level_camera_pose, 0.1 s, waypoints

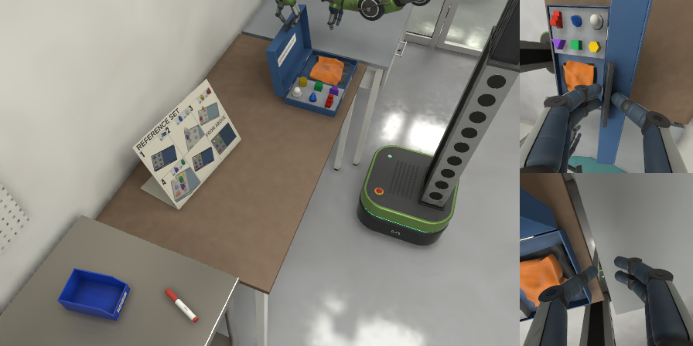R 350 1213 1875, 3 100 9, 52 -9 85, 23, tips 0 -21 146, 12 19 147, -12 19 146. L 121 1074 1675, 19 98 -8, -90 21 38, 13, tips 0 16 145, 12 -15 147, -12 -14 147. Base. Camera 1363, -1 78 62, 100 1 0
R587803719503600509552491585023t500500500i500500500m500500500 L530769669519598492410521538013t500500500i500500500m500500500 B500500500

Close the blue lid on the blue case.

R587803719504600509551490585023 L546767662500600500408500539013t500501500 B500499500
